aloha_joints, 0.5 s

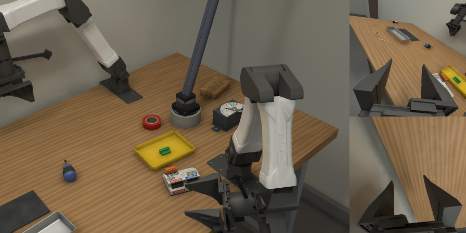R joints 0 27 72 84 91 2, 397 -299 119, -5 -1 -100, 3 100 -2, 75. L joints -60 16 141 65 18 54, 291 356 106, 72 -65 -23, -65 -76 10, 75. Camera 747 864 812, -52 -64 -57, -78 63 0
[-1.050, 0.271, 2.458, 1.129, 0.315, 0.938, 1.00, 0.004, 0.477, 1.250, 1.461, 1.586, 0.039, 1.00]

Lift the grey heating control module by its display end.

[-0.870, 0.258, 2.300, 1.335, 0.589, 0.654, 0.96, 0.004, 0.477, 1.250, 1.461, 1.586, 0.039, 1.00]
